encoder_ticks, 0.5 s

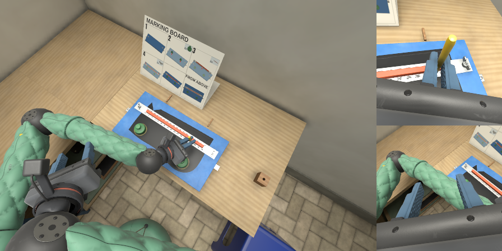R joints 97 12 -65 121 -110 69 47, 519 283 421, 32 76 -57, 92 -38 1, 55. L joints 72 53 -76 126 -153 67 69, 787 155 119, 84 -19 -52, -21 -98 2, 8. Torso joints 542. Camera 647 24 820, 24 25 -94, 67 -74 -2
3155,2185,1307,3425,801,2834,2584,55,2862,2647,1185,3482,311,2812,2830,8,542

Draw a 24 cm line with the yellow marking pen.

3155,2185,1307,3425,801,2835,2584,55,2846,2649,1184,3483,292,2805,2838,0,542
